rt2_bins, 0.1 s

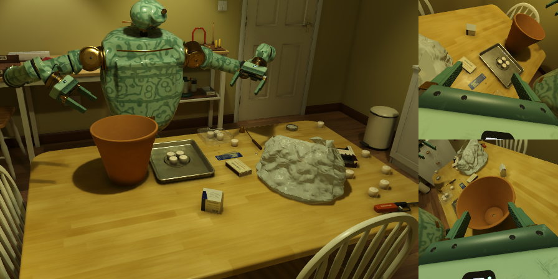R 457 -287 321, 34 75 -57, 88 -47 -10, 84. L 406 372 317, 44 -68 -59, -79 -61 12, 110. Base. Camera 1803 -343 810, -84 34 -43, 35 93 4

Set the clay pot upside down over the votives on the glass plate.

0 127 127 125 138 150 117 0 127 120 126 117 150 137 0 128 128 128
